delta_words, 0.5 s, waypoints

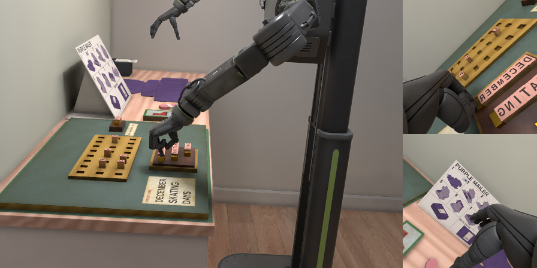R -125 243 2006, 0 100 0, -100 0 0, 81, tips 13 -10 103, 18 89 104, 3 90 105, -11 90 102, -24 88 86. L -82 483 1332, -1 100 0, 100 1 -1, 0, tips 18 -37 67, 15 -38 104, 5 -37 62, -8 -34 56, -18 -33 50. Base. Camera 1343, 2 30 95, 100 -6 0

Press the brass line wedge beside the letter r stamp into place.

R left 1 down 1 tipaway 0 L right 1 down 9 near 1 tipaway 0t501499501i500498501m500500500r500500500l500500500 B500500500
